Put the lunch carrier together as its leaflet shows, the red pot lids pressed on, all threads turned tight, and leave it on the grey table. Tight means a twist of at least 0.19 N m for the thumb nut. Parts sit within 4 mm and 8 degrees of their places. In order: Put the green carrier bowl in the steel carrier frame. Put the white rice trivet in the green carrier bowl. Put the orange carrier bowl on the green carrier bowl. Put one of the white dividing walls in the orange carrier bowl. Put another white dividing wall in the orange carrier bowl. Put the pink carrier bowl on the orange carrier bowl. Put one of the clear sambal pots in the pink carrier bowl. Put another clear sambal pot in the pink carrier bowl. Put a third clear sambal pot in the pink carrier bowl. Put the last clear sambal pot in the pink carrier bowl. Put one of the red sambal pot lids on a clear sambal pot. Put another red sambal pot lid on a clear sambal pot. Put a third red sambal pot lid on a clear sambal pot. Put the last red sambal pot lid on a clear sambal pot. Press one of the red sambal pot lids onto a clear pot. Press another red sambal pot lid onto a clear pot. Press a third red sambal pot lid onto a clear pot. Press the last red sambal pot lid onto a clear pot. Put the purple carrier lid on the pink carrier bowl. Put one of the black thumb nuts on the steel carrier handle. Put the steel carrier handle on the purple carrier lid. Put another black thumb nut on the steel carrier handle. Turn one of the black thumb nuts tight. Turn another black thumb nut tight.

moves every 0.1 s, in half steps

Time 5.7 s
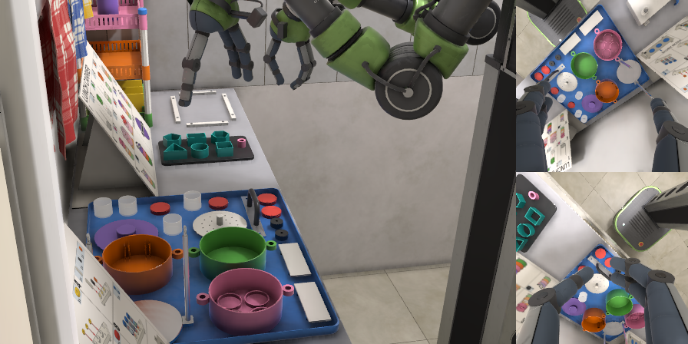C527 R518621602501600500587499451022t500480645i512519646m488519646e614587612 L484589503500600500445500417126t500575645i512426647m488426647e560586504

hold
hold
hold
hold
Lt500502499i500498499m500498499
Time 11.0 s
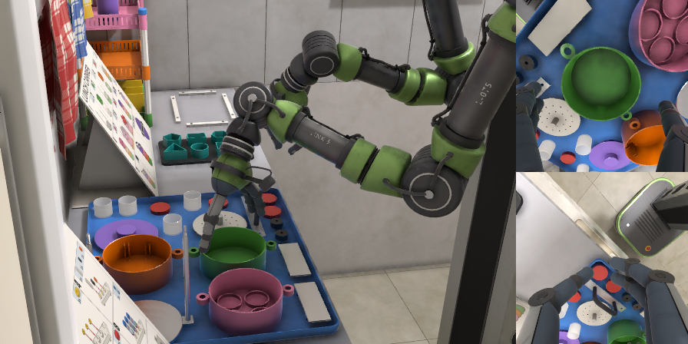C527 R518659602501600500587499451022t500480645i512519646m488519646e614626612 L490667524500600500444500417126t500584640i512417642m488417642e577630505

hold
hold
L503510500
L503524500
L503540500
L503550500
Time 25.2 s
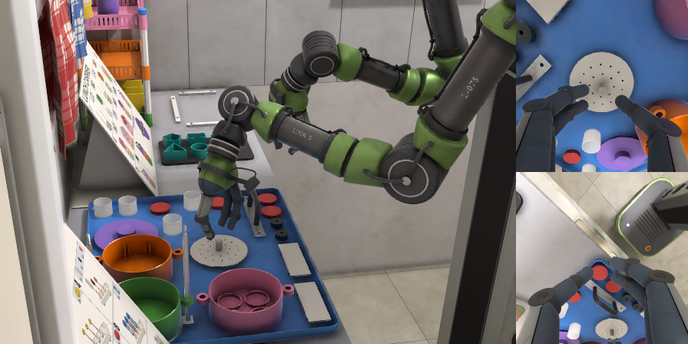C527 R518659602501600500587499451022t500480645i512519646m488519646e614626612 L483674535500600500444500417034t500526645i512475646m488475646e569627510

L501540499
L501538499
L503532500
L503520500
hold
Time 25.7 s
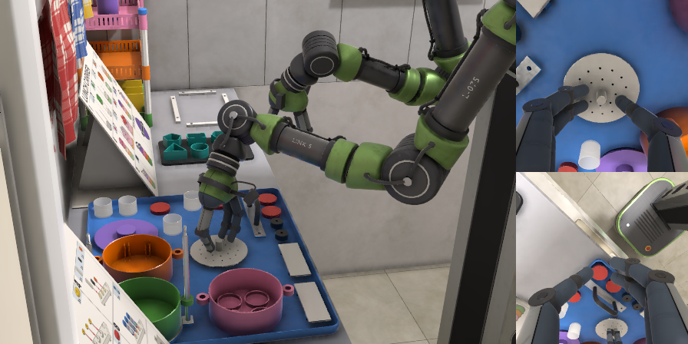C527 R518659602501600500587499451022t500480645i512519646m488519646e614626612 L483681535500600500444500417034t500526645i512475646m488475646e570628510

hold
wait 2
Lt500495500i500504500m500504500
hold
Lt500495500i500504500m500504500
Lt500495500i500504500m500504500
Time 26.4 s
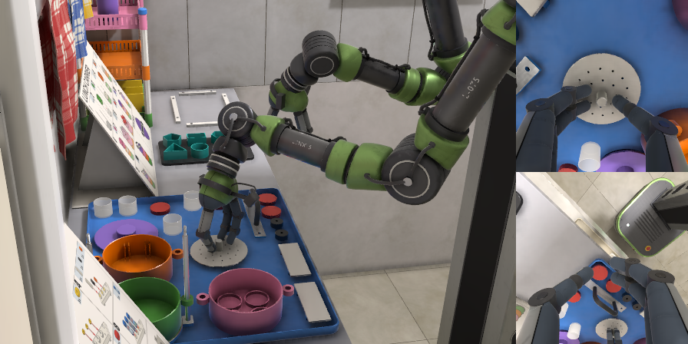C527 R518659602501600500587499451022t500480645i512519646m488519646e614626612 L483682535500600500444500417026t500522645i512479646m488478646e570628510

Lt500495500i500504500m500504500
Lt500495500i500504500m500504500
Lt500495500i500504500m500504500
Lt500495500i500504500m500504500
Lt500495500i500504500m500504500
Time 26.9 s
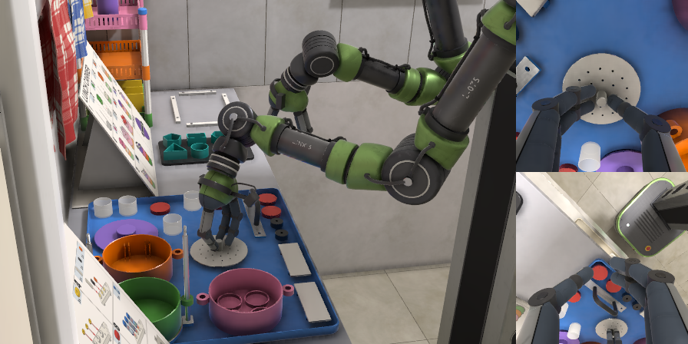C527 R518659602501600500587499451022t500480645i512519646m488519646e614626612 L483682535500600500444500417013t500514645i512484646m488484646e570628510

Lt500495500i500504500m500504500
Lt500495500i500504500m500504500
Lt500495500i500504500m500505500
Lt500500499i500504500m500500501
Lt500497498i500501499m500501499
Lt500494497i500503498m500504498
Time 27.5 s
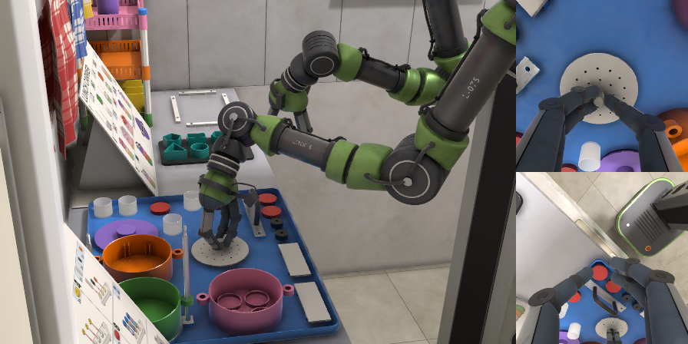C527 R518659602501600500587499451022t500480645i512519646m488519646e614626612 L483681535500600500444500417005t500510645i512489647m488488647e570628510

Lt500491496i500505497m500506497
L500490500t500491497m500506498
L500474503m500506498
L493452504t500493497i500506498
L482430505m500507497
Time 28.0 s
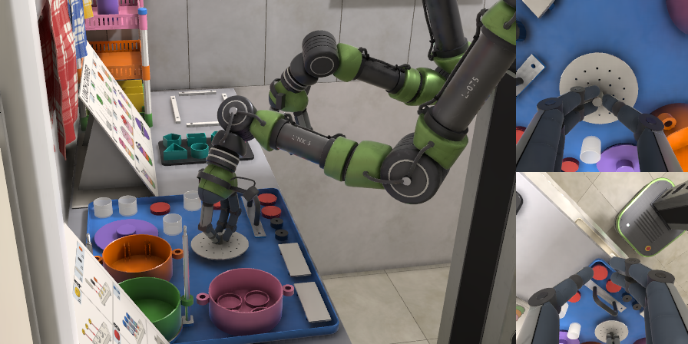C527 R518659602501600500587499451022t500480645i512519646m488519646e614626612 L482677535500600500444500417002t500508645i512489646m488488646e569627510

L465416497
L446408482
L433412454
L425420422
L423432392
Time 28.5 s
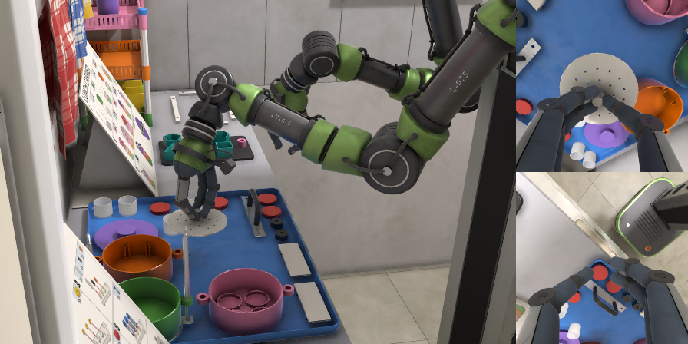C527 R518659602501600500587499451022t500480645i512519646m488519646e614626612 L471661528500600500444500417002t500508645i512489646m488489646e560624512

L427446371
L430460358
L437472351
L446486348
L455498346
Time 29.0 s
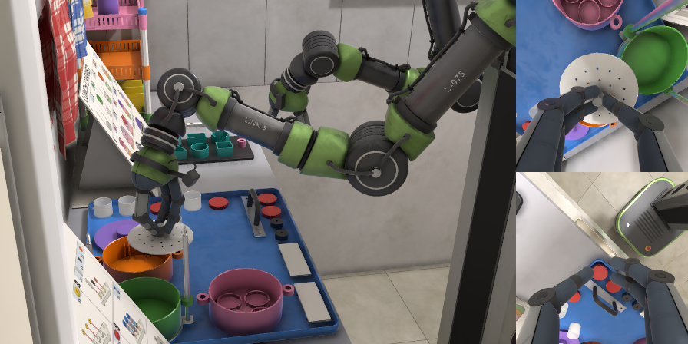C527 R518659602501600500587499451022t500480645i512519646m488519646e614626612 L457655501500600500444500417002t500508645i512489646m488489646e551620504

L467512354
L477528369
L487538397
L496544428
L500538456
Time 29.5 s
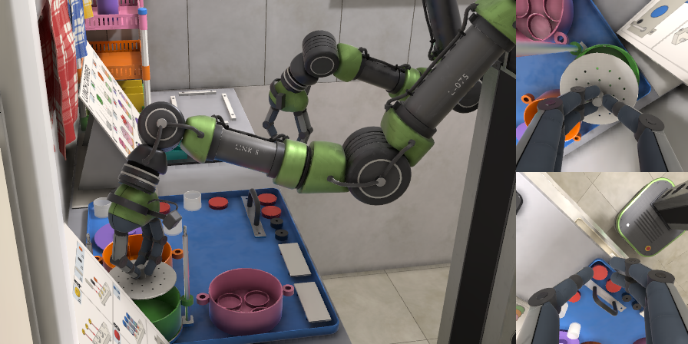C527 R518659602501600500587499451022t500480645i512519646m488519646e614626612 L453661478500600500444500417002t500508645i512489646m488489646e548619495

hold
hold
hold
hold
hold
L501510501
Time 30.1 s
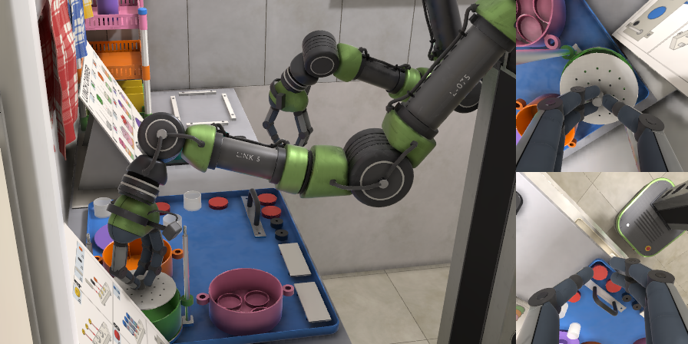C527 R518659602501600500587499451022t500480645i512519646m488519646e614626612 L453663477500600500444500417002t500508645i512489646m488489646e549619494

L501522501
L501542501
L501554501
L503562500
L503562500
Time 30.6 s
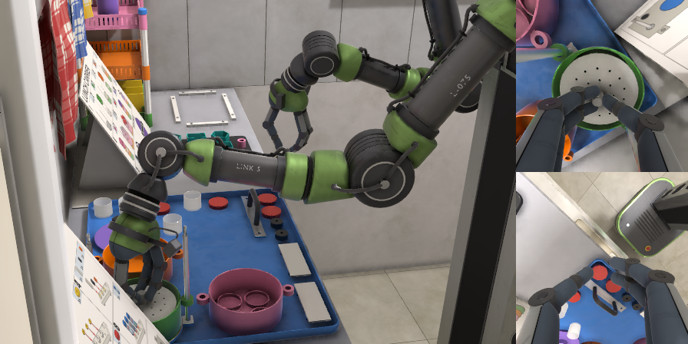C527 R518659602501600500587499451022t500480645i512519646m488519646e614626612 L453672477500600500444500417002t500508645i512489646m488489646e549620494

L503552500
L503540500
hold
hold
hold
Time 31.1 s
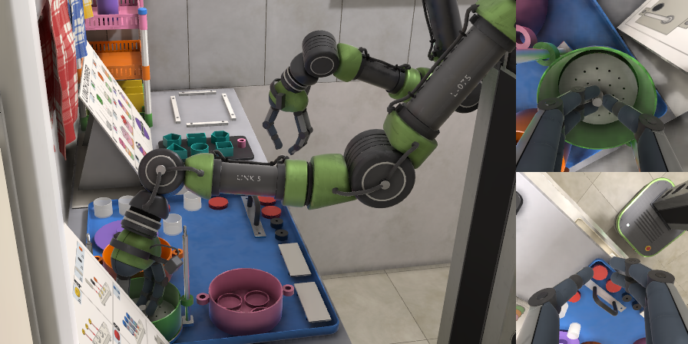C527 R518659602501600500587499451022t500480645i512519646m488519646e614626612 L453679477500600500444500417002t500508645i512489646m488489646e550620494

hold
Lt500495498i500505498m500505498
Lt500498499i500502499m500502499
L501496499t500501500i500499500m500499500
L501494499t500502500i500498500m500498500
L501486501t500503500i500496500m500497500
L501476501t500504500i500495500m500496500
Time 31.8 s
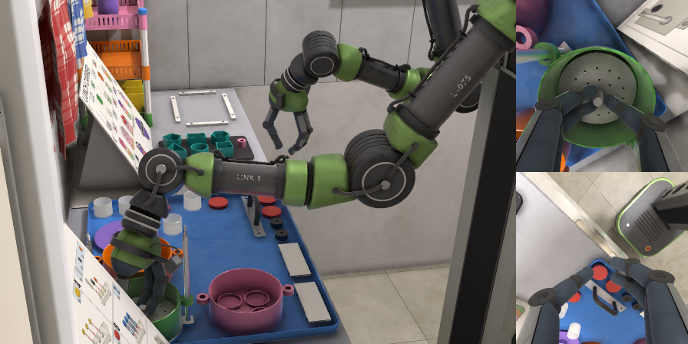C527 R518659602501600500587499451022t500480645i512519646m488519646e614626612 L453678477500600500444500417008t500511645i512486646m488486646e550620494

L501458501t500513500i500487500m500488500
L503446500i500491500m500491500
L503440500i500495500m500495500
L503446500t500504500
L501462499
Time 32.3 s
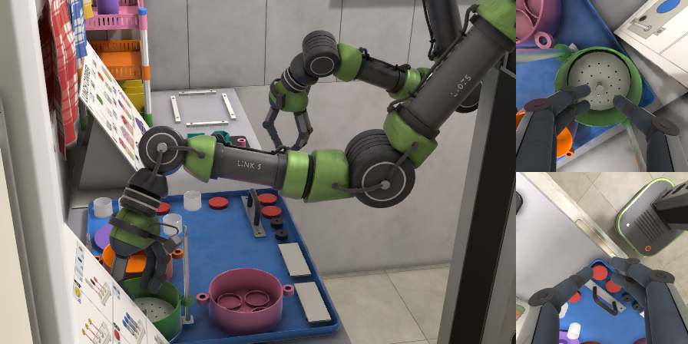C527 R518659602501600500587499451022t500480645i512519646m488519646e614626612 L453668477500600500444499417029t500523645i512477646m488477646e550620494

L501478499
hold
hold
hold
hold
L498482526t500509500i500491500m500490500
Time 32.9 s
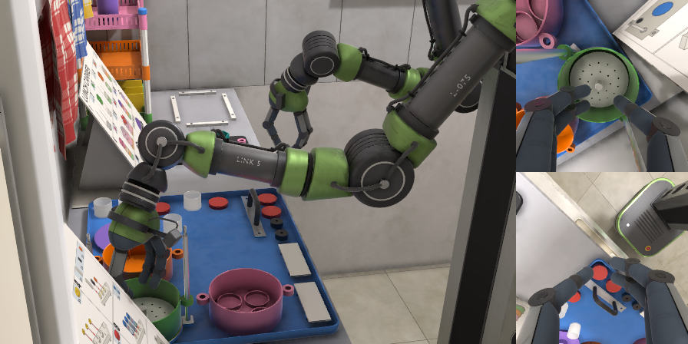C527 R518659602501600500587499451022t500480645i512519646m488519646e614626612 L453666477500600500444500417030t500524645i512477646m488477646e549619494

L492464553t500518500i500482500m500482500
L486446588t500524500i500476500m500475500
L480440612t500527500i500473500m500473500
L477448632t500526500i500475500m500473500
L476466639t500524501i500477501m500477501
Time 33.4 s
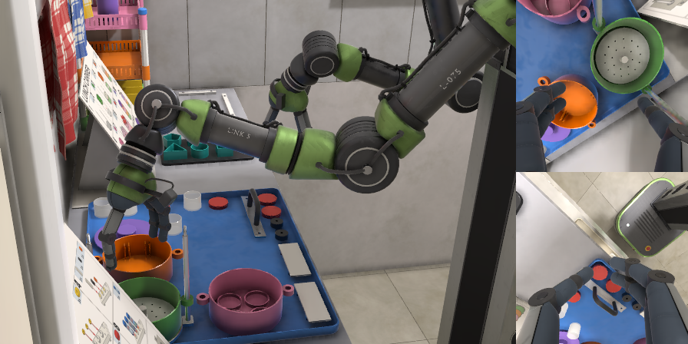C527 R518659602501600500587499451022t500480645i512519646m488519646e614626612 L450658493500600500444499417095t500557646i512445647m488444647e545617500

L479500631t500524495i500476495m500476495
L481532614t500519494i500480494m500481494
L486558585
L492570558
L497554533
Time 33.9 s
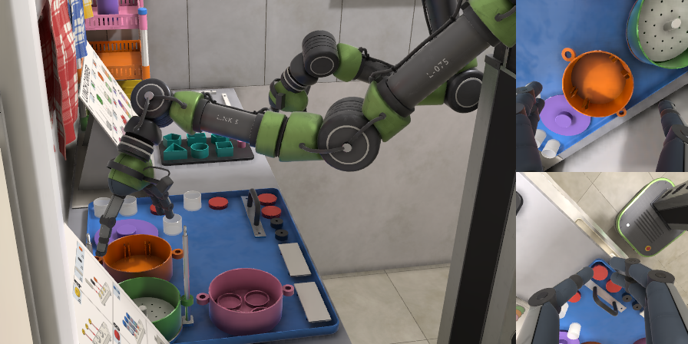C527 R518659602501600500587499451022t500480645i512519646m488519646e614626612 L446663514500600499444499417126t500583641i512418642m488418642e540612509

hold
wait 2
L503500500
hold
L503502500
L501512499
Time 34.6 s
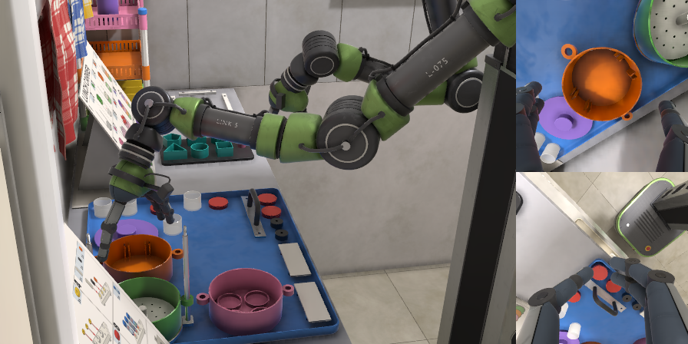C527 R518659602501600500587499451022t500480645i512519646m488519646e614626612 L446668516500600500444500417126t500584640i512418641m488417642e540611510

L501524499
L501540499
L501550499
L501550499
L501542499
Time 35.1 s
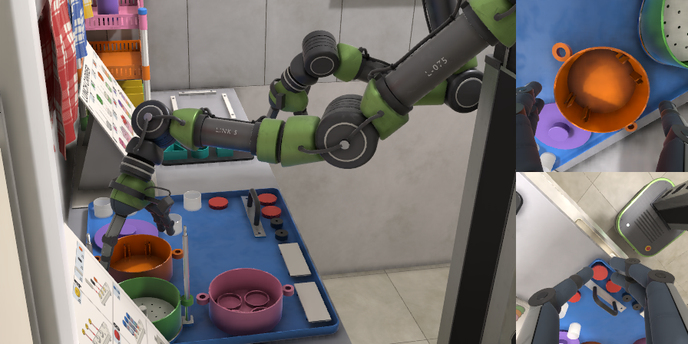C527 R518659602501600500587499451022t500480645i512519646m488519646e614626612 L446674516500600500444500417126t500584640i512418641m488417642e539611510

L503528500
hold
hold
hold
hold
L501498499t500496503i500503502m500504503
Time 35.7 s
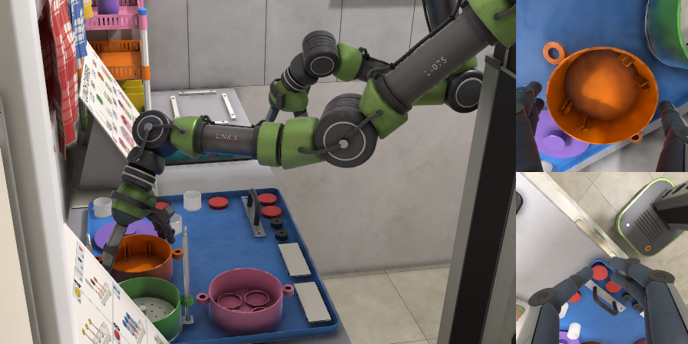C527 R518659602501600500587499451022t500480645i512519646m488519646e614626612 L446679516500600500444500417126t500584640i512418641m488417642e539610510

Lt500488505i500510505m500512505
Lt500487505i500511505m500513505
Lt500488503i500510504m500512503
Lt500499501i500508502m500507501
Lt500498501i500502501m500502501
Lt500493502i500503501m500503501
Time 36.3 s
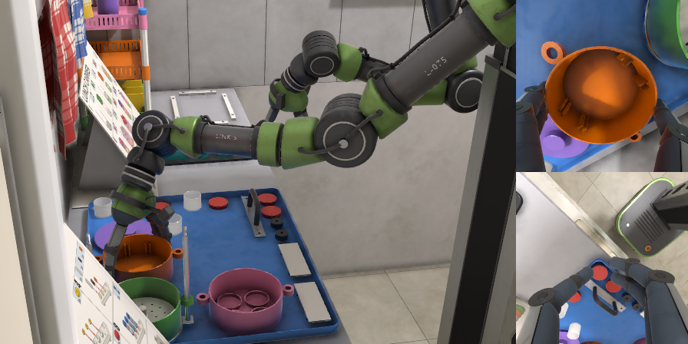C527 R518659602501600500587499451022t500480645i512519646m488519646e614626612 L446679516500600500444500417126t500574645i512429646m488430646e539610510

Lt500488504i500504502m500505503
L501494499t500488503i500507502m500508502
L503478497t500490503i500508503m500509503
L503454494
L505420486
L508392474
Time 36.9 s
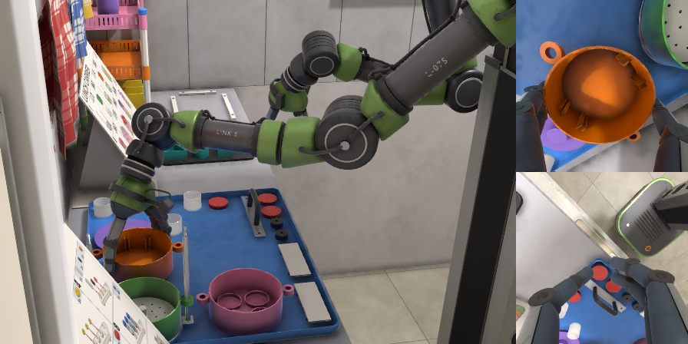C527 R518659602501600500587499451022t500480645i512519646m488519646e614626612 L446673515500600500444499417125t500570646i512428647m488429646e540611510

L513370454
L515358437501500499500
L519354419
L522360403
L526374390
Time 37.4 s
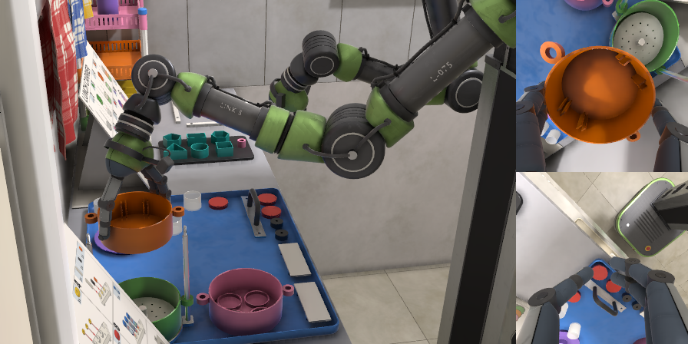C527 R518659602501600500587499451022t500480645i512519646m488519646e614626612 L448647503500600500444500417125t500570646i512428647m488429646e541613504

L529392382
L527424383
L525456395
L519492416
L515514440
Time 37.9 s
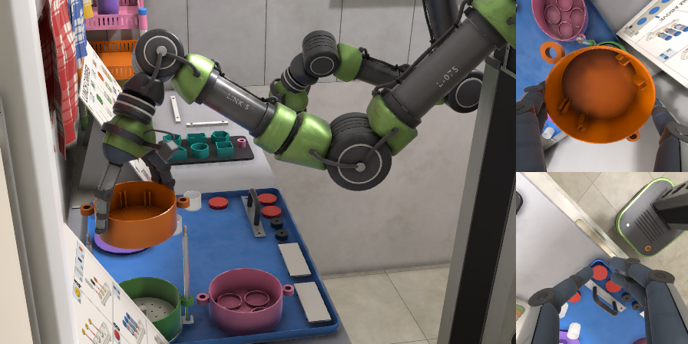C527 R518659602501600500587499451022t500480645i512519646m488519646e614626612 L453633482500600501444500417125t500570646i512428647m488429646e541614496

L510520466
hold
hold
hold
hold
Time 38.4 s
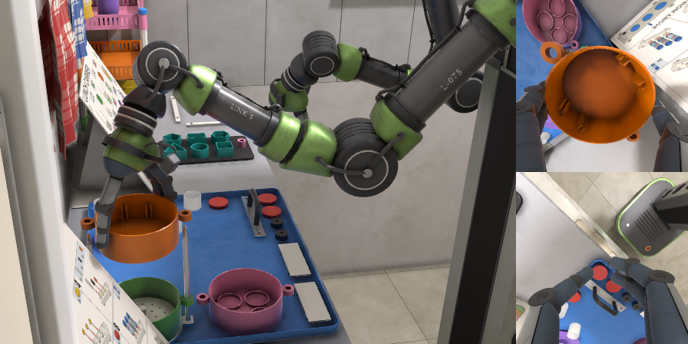C527 R518659602501600500587499451022t500480645i512519646m488519646e614626612 L454635478500600500444500417125t500570646i512428647m488429646e542615494

L501506499499500501500
L500514500
L500524500
L500530500497500500500
L501534499
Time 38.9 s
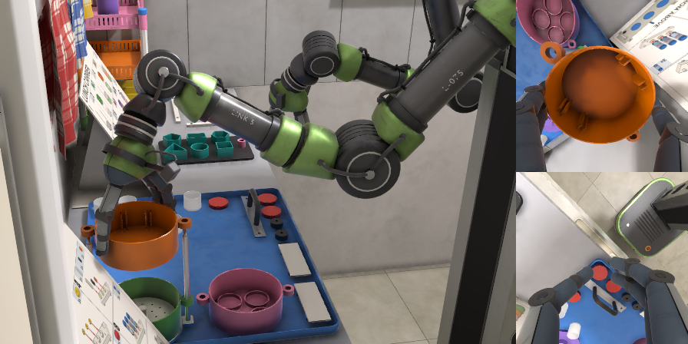C527 R518659602501600500587499451022t500480645i512519646m488519646e614626612 L453639477500600499444499417125t500570646i512428647m488429646e543616494

L501536499
L503540500m500510503
L503548500
L503562500501500501500
L503576500
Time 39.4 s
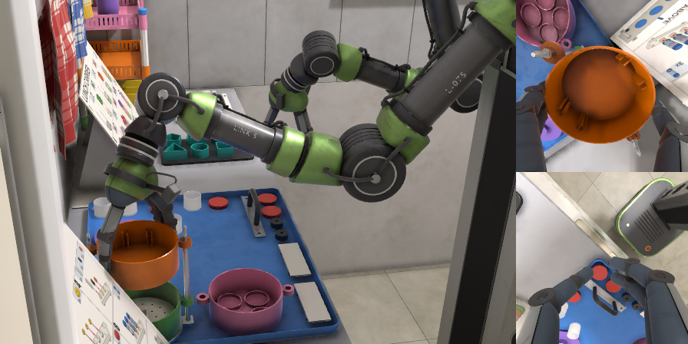C527 R518659602501600500587499451022t500480645i512519646m488519646e614626612 L453649477500600499444499417125t500571646i512428647m488429646e546617494

L501582501
L501580501
L503568500
L503550500
L503530500
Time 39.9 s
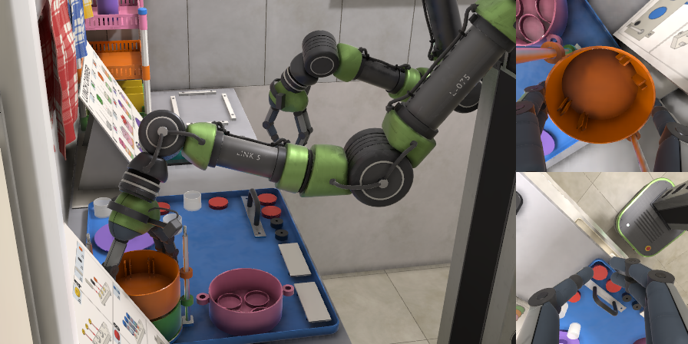C527 R518659602501600500587499451022t500480645i512519646m488519646e614626612 L453663477500600499444499417125t500571646i512428647m488429646e549619494

hold
hold
hold
L498498511500502500500
L494498524499504501500
L489498541499508501500
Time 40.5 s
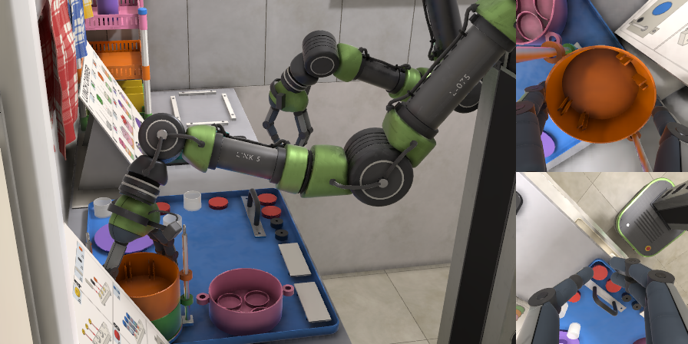C527 R518659602501600500587499451022t500480645i512519646m488519646e614626612 L453664479500600499443499418125t500571645i512429647m488430647e549619494

L488498554499510501500
L487500567500512500500i500506501m500508502
L488500574500514500500
L491500580500516500500
L497500579500516500500
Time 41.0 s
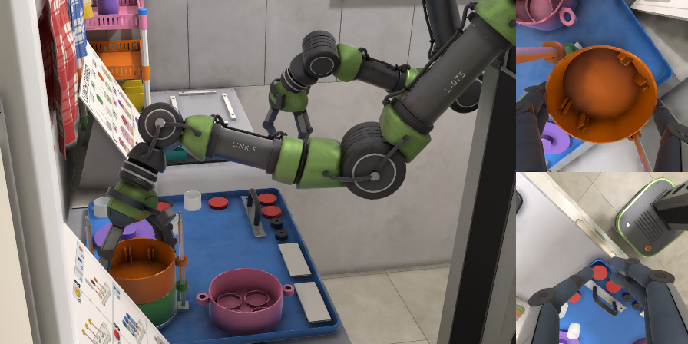C527 R518659602501600500587499451022t500480645i512519646m488519646e614626612 L450664491499600499436498423125t500572645i512430647m488431647e548618499

L504500578500518500500
L511498576500518500500
L521498574500520500500
L529500571501520499500
L539500567501522499500
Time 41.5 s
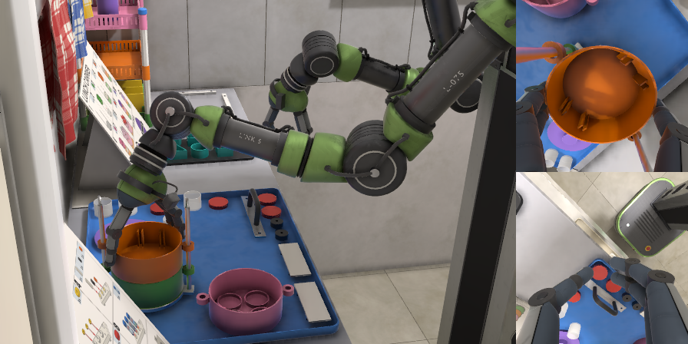C527 R518659602501600500587499451022t500480645i512519646m488519646e614626612 L452664504499600499428498431125t500572645i512430647m488431647e550619503

L547498561501522499500
L557498553500522500500
L562498545500520500500
L563498538500518500500
L560500529500516500500
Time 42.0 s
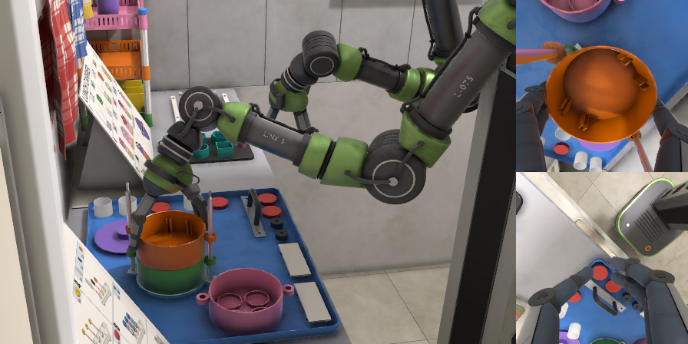C527 R518659602501600500587499451022t500480645i512519646m488519646e614626612 L463664515499600499418499442124t500572645i512430647m488431647e559624505

L556500522500514500500
L549498515500512500500
L536498509
hold
hold
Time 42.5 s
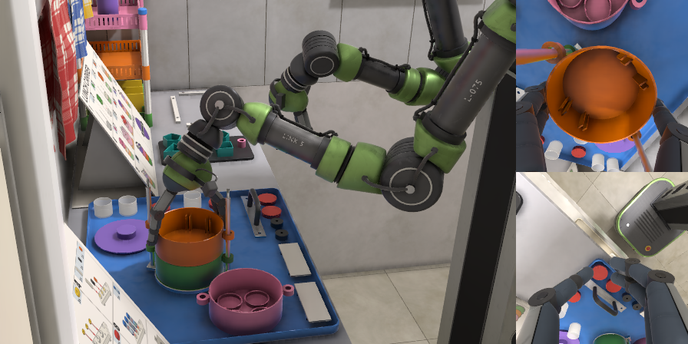C527 R518659602501600500587499451022t500480645i512519646m488519646e614626612 L470664518499600499415499448125t500572645i512430647m488431647e567627504

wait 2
Lt500492503i500503502m500505502
Lt500497501i500501501m500502501
L503496500t500501500i500499500m500499500
Lt500502500i500498500m500498500
L501494499t500503500i500497500m500497500
L501496499t500503500i500496499m500496499
Lt500505498i500494498m500494498
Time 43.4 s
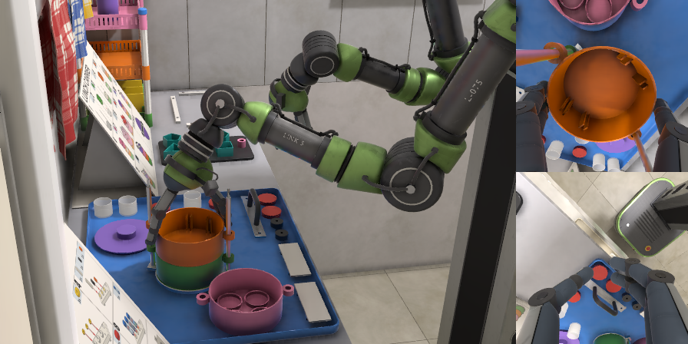C527 R518659602501600500587499451022t500480645i512519646m488519646e614626612 L470664518499600499415499448126t500576645i512426647m488427647e567627504

L501498499t500503498
Li500497498m500496498
hold
R503498500
R503492500e500494500 L501492499e497492500
